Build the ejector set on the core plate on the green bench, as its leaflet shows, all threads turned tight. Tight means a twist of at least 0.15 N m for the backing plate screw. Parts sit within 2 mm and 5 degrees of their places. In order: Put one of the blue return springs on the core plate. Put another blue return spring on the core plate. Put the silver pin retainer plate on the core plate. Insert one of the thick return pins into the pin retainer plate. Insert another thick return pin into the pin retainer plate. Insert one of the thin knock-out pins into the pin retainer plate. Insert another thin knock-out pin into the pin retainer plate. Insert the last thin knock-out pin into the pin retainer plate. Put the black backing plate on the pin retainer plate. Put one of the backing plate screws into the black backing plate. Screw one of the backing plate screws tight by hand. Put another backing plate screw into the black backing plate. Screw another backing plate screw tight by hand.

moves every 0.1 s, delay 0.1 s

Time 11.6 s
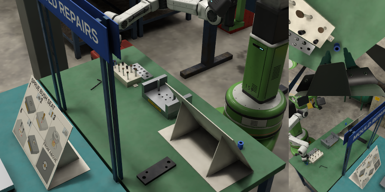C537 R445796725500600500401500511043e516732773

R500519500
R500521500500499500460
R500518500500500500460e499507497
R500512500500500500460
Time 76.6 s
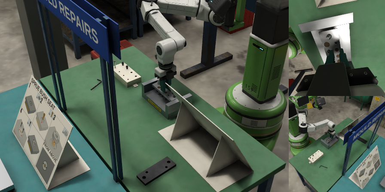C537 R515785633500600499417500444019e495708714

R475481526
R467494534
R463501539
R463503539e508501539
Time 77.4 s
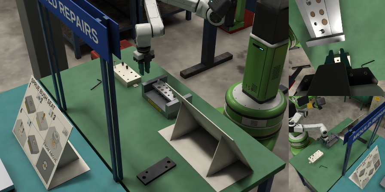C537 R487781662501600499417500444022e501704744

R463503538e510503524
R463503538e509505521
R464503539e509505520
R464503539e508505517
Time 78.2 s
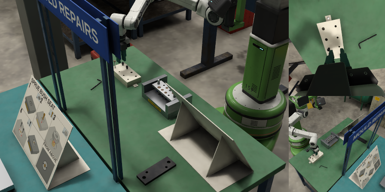C537 R456784696501600499417500444022e509708761

R478511523e500507502
R488515513
R495514505
R498509501
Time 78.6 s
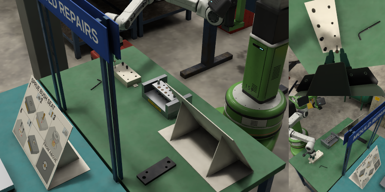C537 R448789705501600500417500444022e509712763

R500504500
R500501500
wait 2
R501500500500500500478
hold
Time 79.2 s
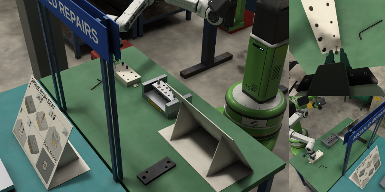C537 R448790705500600500417500444022e509714763

hold
hold
hold
hold
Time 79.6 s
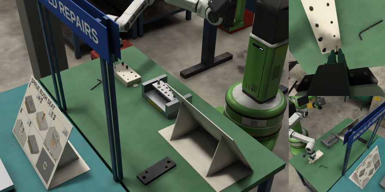C537 R448791705500600500417500444011e509714763

R500495500
R500487500
R500478500
R500470500
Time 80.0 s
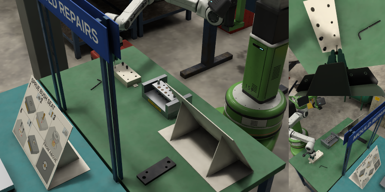C537 R448787705500600500417500444010e509713763

R506465495e504478499
R515463487e505473498
R525469477
R534481469
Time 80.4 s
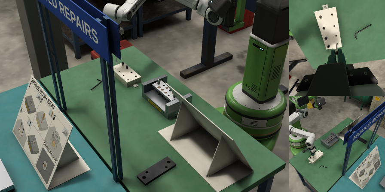C537 R452772701500600500417500444010e511704763

R539490465e500487493
R540493464500500500500e498486489
R541493463e496488487
R541494463e495490485
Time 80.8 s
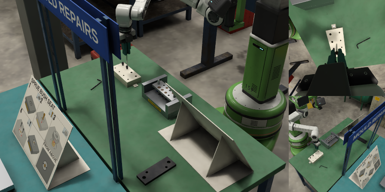C537 R468768686500600500417500444010e511697760

R541494463e491500484
R540494463e488508482
R540493463
R540493463
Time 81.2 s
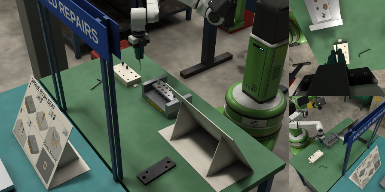C537 R486765669500600500417500444010e508696754

R540493463
R540494464e488500467
R541494463e487505464
R540494463e489502461
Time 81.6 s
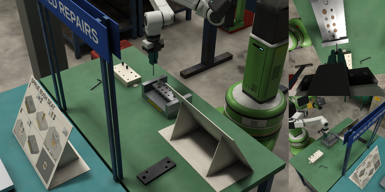C537 R503762653500600500417500444010e503695741

R538498465e492498459
R535505469e494499461
R527513476e495504468
R515519486e496509480
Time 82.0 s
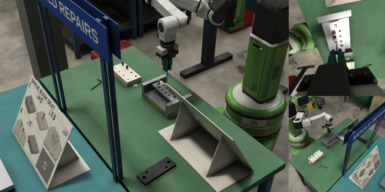C537 R518763639500600500417500444010e499695724

R507519495
R502514499
R500507500
R500503500
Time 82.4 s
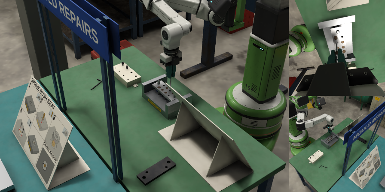C537 R521770636500600500417500444010e497699718

R500501500
hold
hold
R500504500
R499509500
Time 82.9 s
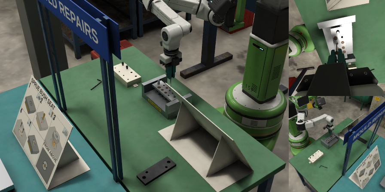C537 R521771636500600500417500444010e497700718

R500514500
R500517500
R500521500
R500524500e497512497
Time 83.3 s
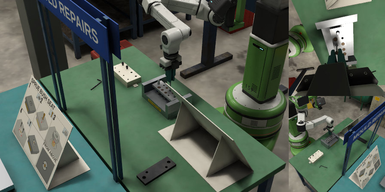C537 R521776636500600500417500444010e496703717

R501525500
R501523500
R500518500
R500514500
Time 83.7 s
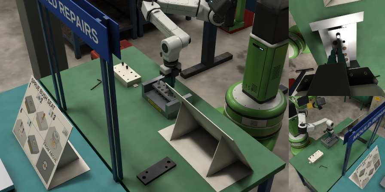C537 R521787636500600500417500444010e495709716

R500508501
hold
hold
R500500500
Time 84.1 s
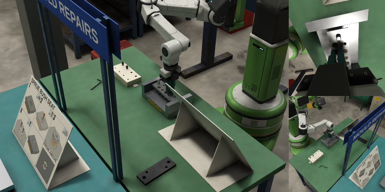C537 R521791636500600500417500444010e494712716

R500500500501500500510
R500500500500500500509
R500500500500500500500
hold
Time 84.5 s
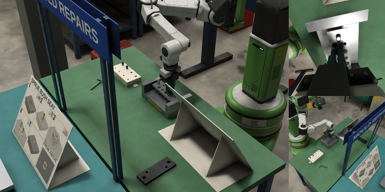C537 R521791636500600500417500444010e494712716

hold
hold
R500499500
R500492500
R500484500500502500540
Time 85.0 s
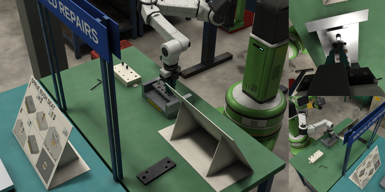C537 R521790636500600500417500444019e494712716

R500476500500509500540e503482502
R500473500500516500540
R501476500500520500540
R501482500500522500540
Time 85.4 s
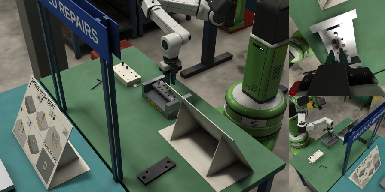C537 R521780636500600500409500458023e495706717

R500485500500523500540
R500485500500523500539e504485501
R500485500500523500500
R500486500500522500500
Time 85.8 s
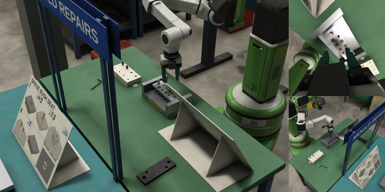C537 R521774636500600500400500491059e497700717

R500489500500518500500
R500492500500512500500
R500496500500506500500
R500498500
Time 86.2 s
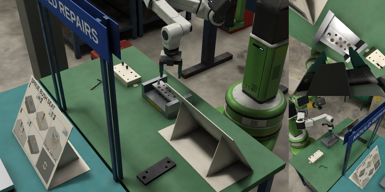C537 R521770636500600500401500515075e498696718

hold
hold
hold
B503501500
B508502500
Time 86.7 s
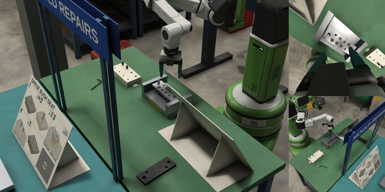C537 R521769636500600500401500515075e498696718

B513503500
B518504500
R500500500 B522505499
B527505499
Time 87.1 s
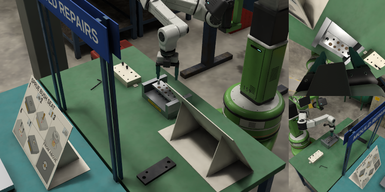C537 R516769631500600500401500515075e494696714

B531506500
B533508500
B535508499
B537508499
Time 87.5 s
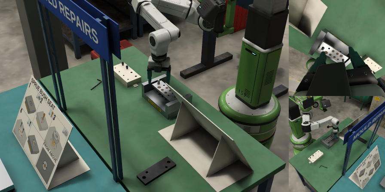C537 R506769622500600500401500515075e484696705

B538508500
B538508500
B537508499
B535508499
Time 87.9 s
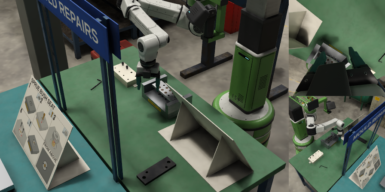C537 R493769610500600500401500515075e472696693

B532507500
B529506500
B525506499
B520505499
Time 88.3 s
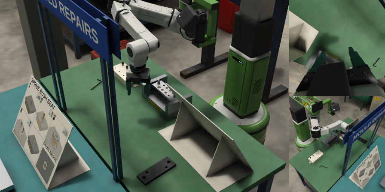C537 R482769601500600500401500516075e461696684

B515503500
B510502500
B505501500
hold
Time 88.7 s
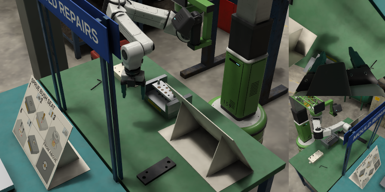C537 R478769597500600500401500516075e456696679

hold
hold
R500502491500503500500
R500505479500506500500
